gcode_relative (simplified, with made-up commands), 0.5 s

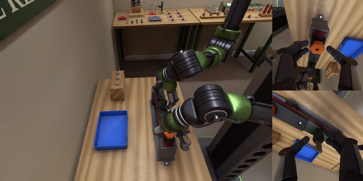R 405 16 192, 0 0 -100, -60 80 0, 43, tips 0 -31 146, 12 29 146, -12 29 146. L 403 164 176, 0 -24 -97, 99 11 -2, 48, tips 0 33 145, 12 -32 147, -12 -32 147. Base. Camera 513 455 684, 2 -72 -69, -100 1 -3

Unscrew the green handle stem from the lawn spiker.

T1 G91 G1 X-0.3 Y0.3 Z-0.2 A0.0 B0.0 C0.0 S43.4
T2 G91 G1 X0.8 Y0.7 Z-0.6 A0.0 B0.0 C0.0 S48.6
